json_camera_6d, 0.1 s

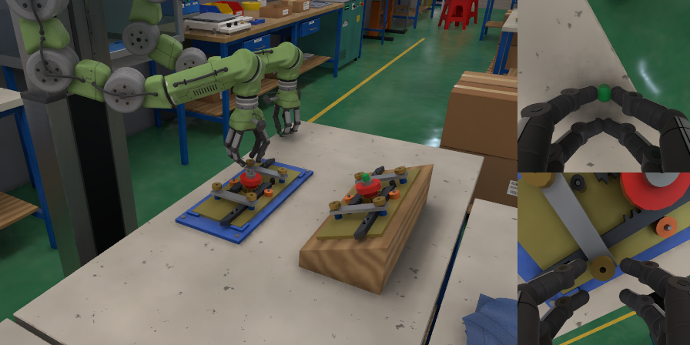R -32 -41 1268, 0 89 45, -86 23 -45, 33, tips 19 -24 147, 18 24 146, -18 24 147, -18 -24 146. L 94 -142 1563, 0 89 45, -46 -40 79, 10, tips 18 13 146, 18 -13 146, -18 -6 144, -18 5 144. Base. Camera 598, 0 -89 -45
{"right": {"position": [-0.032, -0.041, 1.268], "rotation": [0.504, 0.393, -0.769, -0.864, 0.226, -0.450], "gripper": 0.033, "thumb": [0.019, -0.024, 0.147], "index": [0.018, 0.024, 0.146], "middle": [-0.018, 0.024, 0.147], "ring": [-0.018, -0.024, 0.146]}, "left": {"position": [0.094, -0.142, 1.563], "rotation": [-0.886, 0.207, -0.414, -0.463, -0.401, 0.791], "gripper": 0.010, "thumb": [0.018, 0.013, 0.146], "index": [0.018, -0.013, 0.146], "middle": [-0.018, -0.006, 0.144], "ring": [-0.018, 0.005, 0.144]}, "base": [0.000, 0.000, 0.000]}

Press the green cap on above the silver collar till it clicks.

{"right": {"position": [-0.039, -0.058, 1.241], "rotation": [0.469, 0.400, -0.787, -0.883, 0.211, -0.419], "gripper": 0.032, "thumb": [0.019, -0.024, 0.147], "index": [0.018, 0.024, 0.146], "middle": [-0.018, 0.024, 0.147], "ring": [-0.018, -0.024, 0.146]}, "left": {"position": [0.092, -0.147, 1.529], "rotation": [-0.915, 0.180, -0.362, -0.404, -0.413, 0.816], "gripper": 0.000, "thumb": [0.018, 0.000, 0.140], "index": [0.018, 0.005, 0.138], "middle": [-0.018, 0.007, 0.138], "ring": [-0.018, -0.007, 0.138]}, "base": [0.000, 0.000, 0.000]}
